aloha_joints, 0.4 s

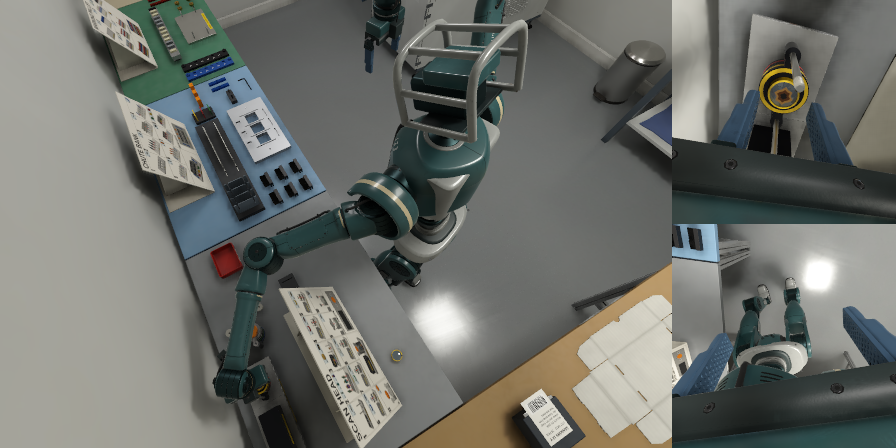R joints 154 35 -111 102 -37 99 -118, 324 -139 1352, 0 0 -100, 0 -100 0, 110. L joints 74 54 106 69 98 84 34, 60 748 965, 0 0 -100, -37 -93 0, 48. Torso joints 486. Base. Camera -155 575 2004, 32 -31 -90, -76 -65 -5
[1.291, 0.937, 1.855, 1.198, 1.705, 1.458, 0.602, 0.44, 2.681, 0.611, -1.933, 1.779, -0.650, 1.734, -2.065, 1.00, 0.486, 0.000, 0.000, 0.000]

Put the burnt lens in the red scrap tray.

[1.266, 0.939, 1.906, 1.182, 1.706, 1.421, 0.607, 0.44, 2.682, 0.611, -1.933, 1.779, -0.650, 1.734, -2.065, 1.00, 0.486, 0.000, 0.000, 0.000]
